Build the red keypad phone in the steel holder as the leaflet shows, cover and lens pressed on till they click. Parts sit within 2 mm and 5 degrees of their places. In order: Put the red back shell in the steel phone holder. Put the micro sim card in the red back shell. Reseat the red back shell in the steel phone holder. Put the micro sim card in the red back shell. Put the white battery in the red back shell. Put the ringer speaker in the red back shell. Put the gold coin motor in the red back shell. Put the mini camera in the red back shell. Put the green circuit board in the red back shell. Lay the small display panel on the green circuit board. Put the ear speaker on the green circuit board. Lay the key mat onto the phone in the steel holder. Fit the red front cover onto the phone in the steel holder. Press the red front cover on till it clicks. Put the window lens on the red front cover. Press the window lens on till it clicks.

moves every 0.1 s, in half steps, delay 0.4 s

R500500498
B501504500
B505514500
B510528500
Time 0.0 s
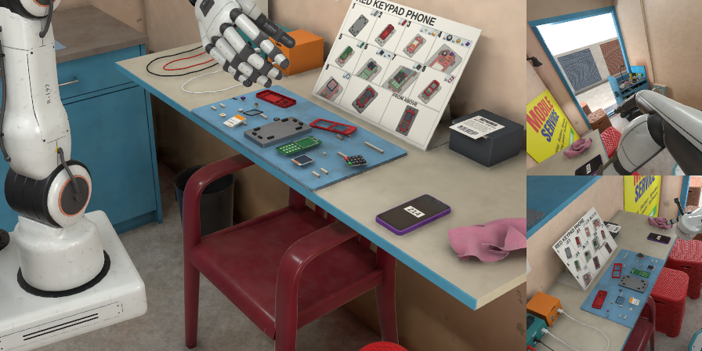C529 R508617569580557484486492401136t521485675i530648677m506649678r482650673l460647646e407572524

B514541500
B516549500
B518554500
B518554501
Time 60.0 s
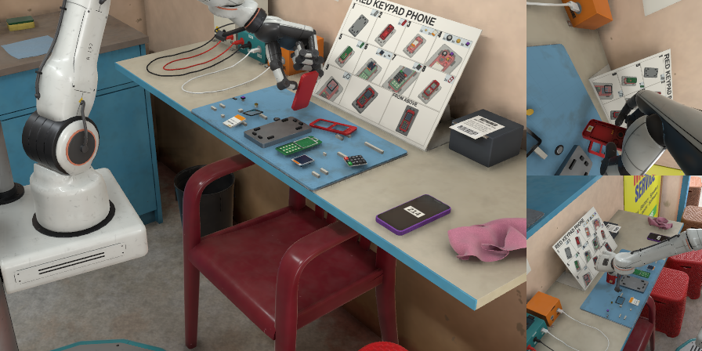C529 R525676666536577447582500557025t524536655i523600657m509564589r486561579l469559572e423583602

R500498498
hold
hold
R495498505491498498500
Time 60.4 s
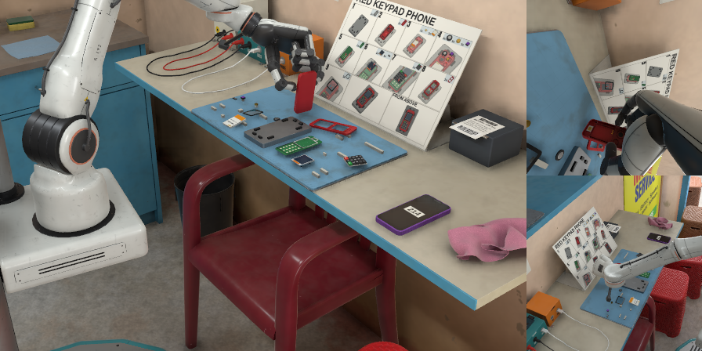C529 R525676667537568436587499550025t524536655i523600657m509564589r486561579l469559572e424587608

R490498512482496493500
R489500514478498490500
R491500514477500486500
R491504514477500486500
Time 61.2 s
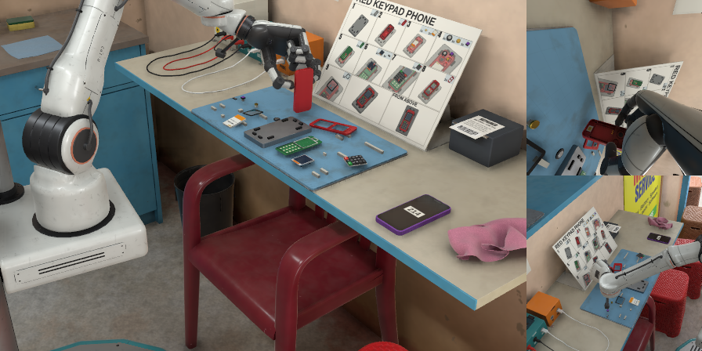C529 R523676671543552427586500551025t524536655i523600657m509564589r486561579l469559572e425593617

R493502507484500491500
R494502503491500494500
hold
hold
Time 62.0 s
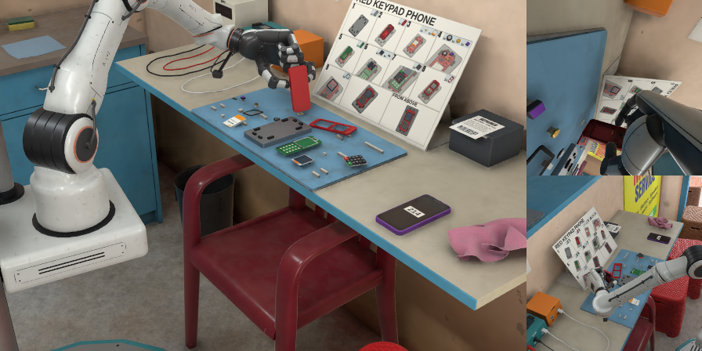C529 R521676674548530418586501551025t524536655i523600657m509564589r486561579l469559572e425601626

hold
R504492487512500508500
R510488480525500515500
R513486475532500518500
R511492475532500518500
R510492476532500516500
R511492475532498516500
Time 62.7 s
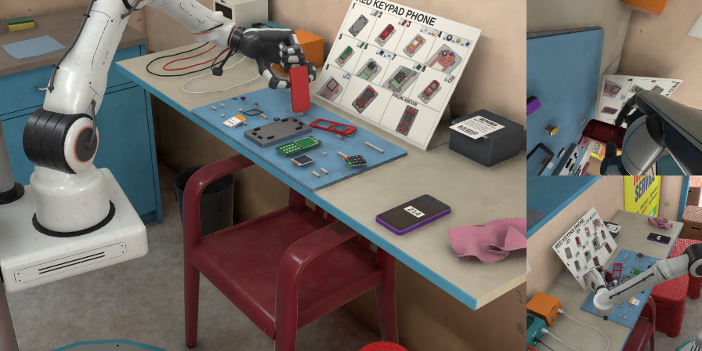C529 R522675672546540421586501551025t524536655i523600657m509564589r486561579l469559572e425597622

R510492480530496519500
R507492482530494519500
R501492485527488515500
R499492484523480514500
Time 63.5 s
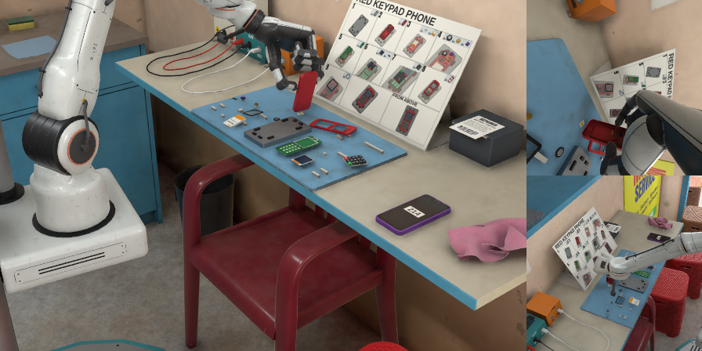C529 R525676666537578449580501560025t524536655i523600657m509564589r486561579l469559572e422581598

R494490481515476515500
R495492483513478514500
R497496482511478514500t499505498i501495498
R497496484511480514500
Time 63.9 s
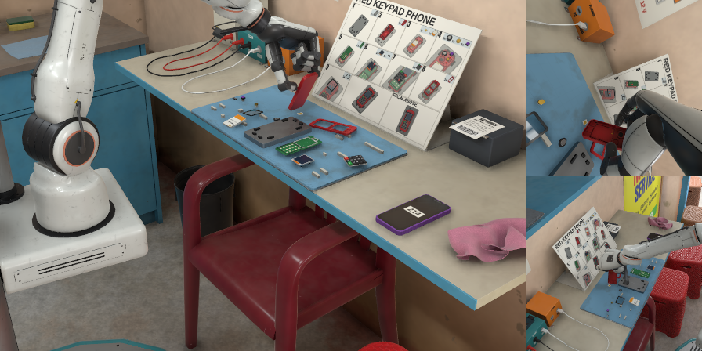C529 R524675664535587467566502575025t524536655i523600657m509564589r486561579l469559572e418576587

R497496484509480513500
R495498485509480513500
R495500485509480515500
R495500485507476517500
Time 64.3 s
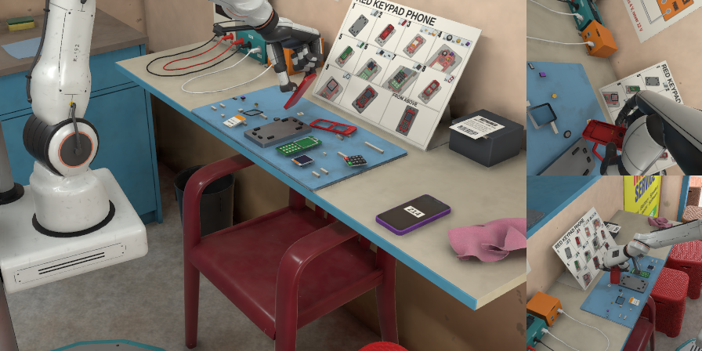C529 R522675661530593479553502585025t524536655i523600657m509564589r486561579l469559572e416575581

R495502485508474519500
R495504483508472519500
R493506483506472521500
R493506485504472522500
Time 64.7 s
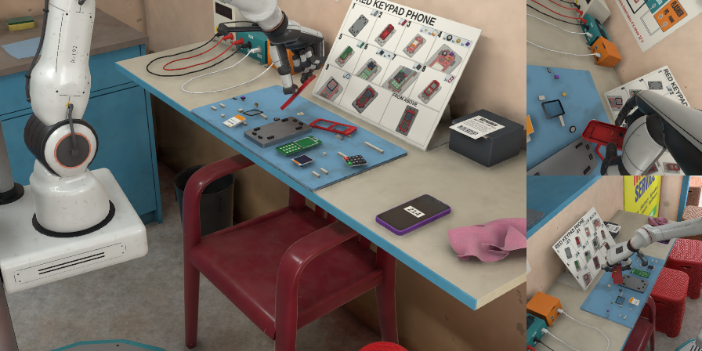C529 R521675659524597489538501593025t523536655i524600657m509564589r486561579l469559572e418575579

R493508485504472522500
R491508485504472522500
R491508483502472522500
R491510483500470522500
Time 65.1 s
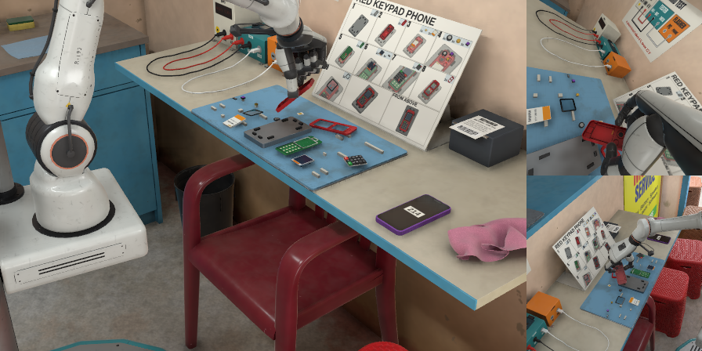C529 R519676656511599497517501598025t523536655i524600657m509564589r486561579l469559572e425577579

R491512485498470523500
R491514485496472523500
R489514486496472523500
R489514488494472524500
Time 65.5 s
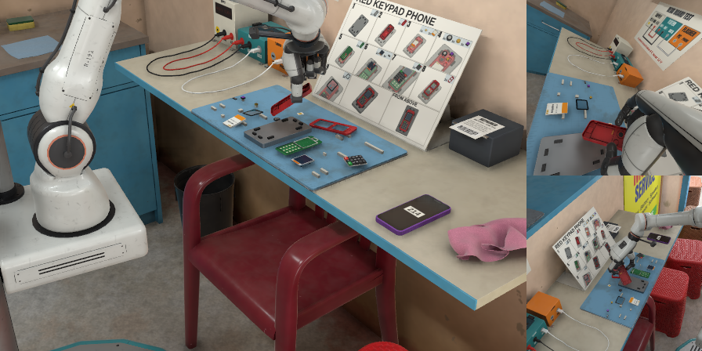C529 R517678653497600500496500600025t523536655i524600657m509564589r486561579l469559572e435581582

R489514488492472524500
R489518488492472524500
R487518488490474522500
R487520488490474522500
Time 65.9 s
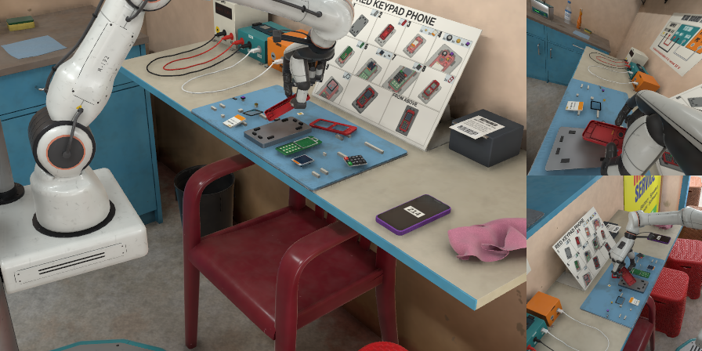C529 R515680650482598496475500597025t523536655i524600657m509564589r486561579l469559572e447589585

R488522490488472523500
R488526490487474525500
R490530492483478526500
R493528493484484523500
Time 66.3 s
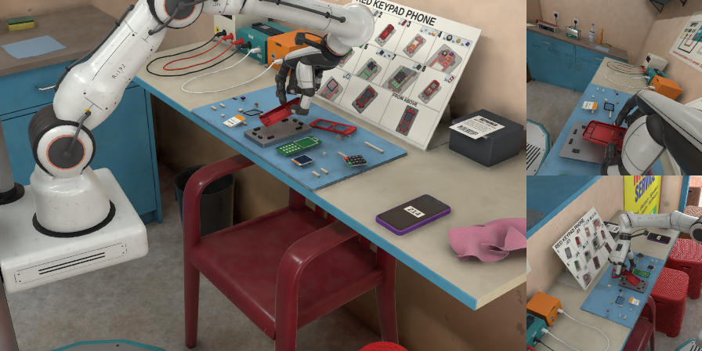C529 R512684647469594486456500590025t523536655i524600657m509564589r486561579l469559572e458600590

R493520497491490514500
R496512499
hold
R498500498
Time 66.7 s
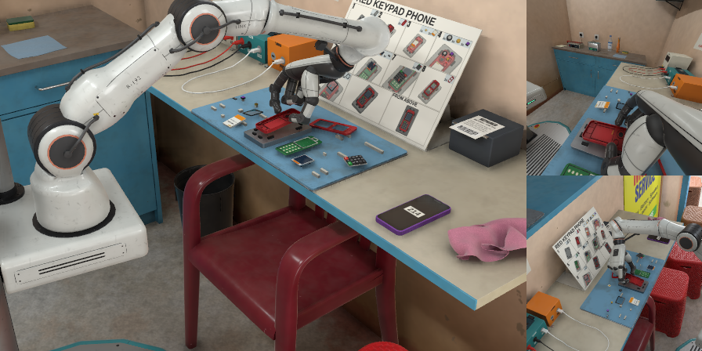C529 R510689645458586471442499582025t523536655i524600657m509564589r486561579l469559572e468615597

hold
hold
hold
hold
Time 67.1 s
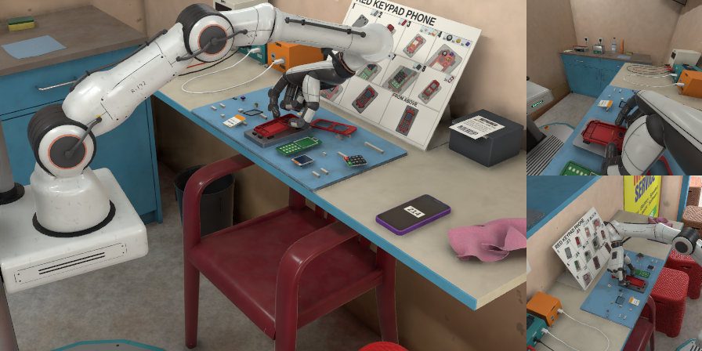C529 R510690645457585469441499581025t523536655i524600657m509564589r486561579l469559572e469618598

R498498498
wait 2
R498500500498504502500
R498502500497506505500t501506498
hold
R498500498
R498502498
R500506498
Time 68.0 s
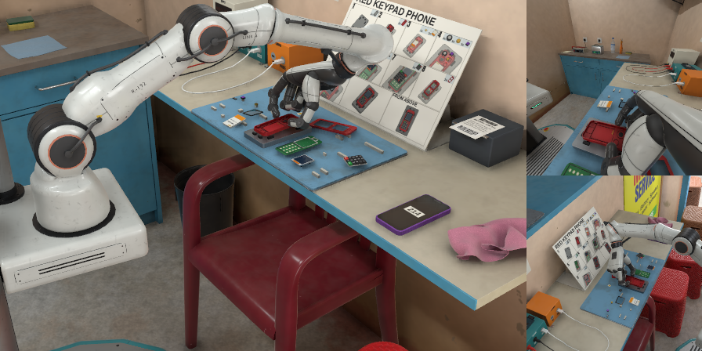C529 R510691645454583469443500582025t523536655i524600657m509564589r486561579l469559572e470619598

R500506498
R498506498
hold
hold
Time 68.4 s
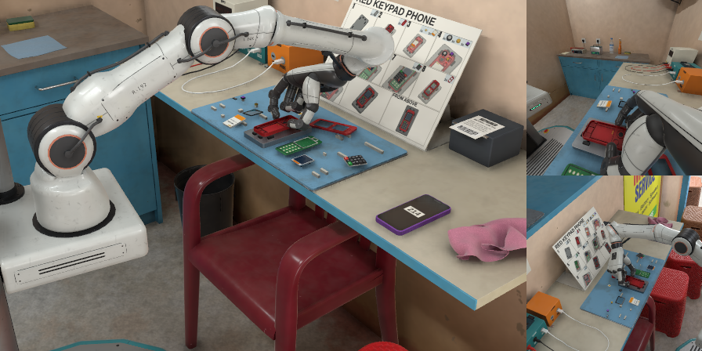C529 R510692645454583469443499582025t524535655i524600657m509564589r486561579l469559572e470619598

R498498498
R498496498
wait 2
R499498496504500497500
R497498496505500493500
R498500498
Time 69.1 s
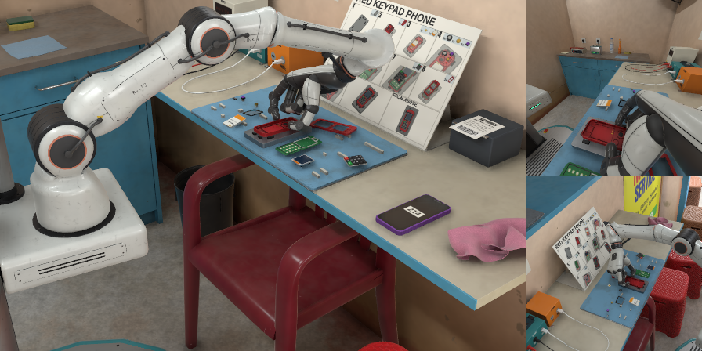C529 R510692645454583469443499582025t524535655i524600657m509564589r486561579l469559572e470619598

R498502498502500498500
hold
hold
R498496498
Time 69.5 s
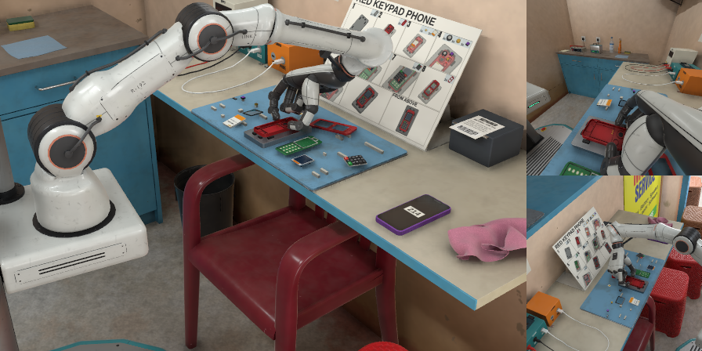C529 R509692645456585470443500582025t524535655i524600657m509564589r486561579l469559572e469616598

R498494498
R500494500
R502496500
hold
hold
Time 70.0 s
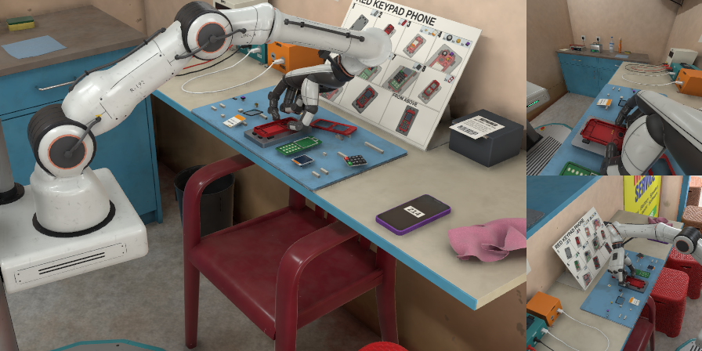C529 R509692645457585471443499582025t524535654i524600657m509564589r486561579l469559572e468616597

R498500498502500498500
R498502498505502493500
R497502496
hold
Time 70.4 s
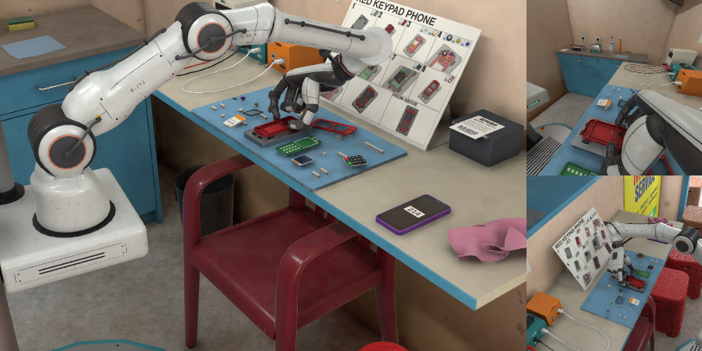C529 R510692645457585471443499582025t524535654i524600657m509564589r486561579l469559572e469616598

hold
hold
R498498498t501504499i501496499
Rt500501500i500499500
